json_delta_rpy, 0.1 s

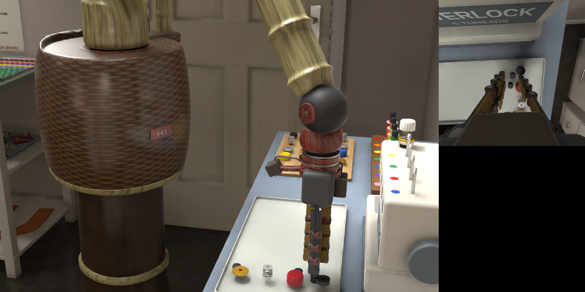R 710 -37 53, 0 -1 -100, 56 -83 1, 32. Base. Camera 1300 -800 608, -70 63 -34, 67 74 -1

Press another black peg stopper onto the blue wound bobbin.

{}
